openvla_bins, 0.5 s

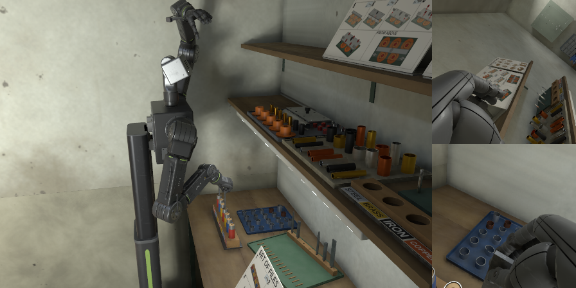R 45 233 1818, -3 74 67, 97 -15 20, 0, tips 15 33 104, 20 45 105, 5 43 105, -9 36 47, -19 35 42. L -59 -455 1447, 42 89 -18, -33 33 88, 81, tips 13 10 103, 18 -89 104, 3 -90 105, -11 -90 102, -24 -88 86. Base. Camera 1816, -2 -95 -32

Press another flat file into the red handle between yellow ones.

128 125 127 128 123 126 0 128 127 129 128 129 129 128 128 129 128 128 128 128 128 128 128 128 128 128 128 128 255 128 128 128 128 128 128 128 128 128 128 128 128 128 128 128 128 128 128
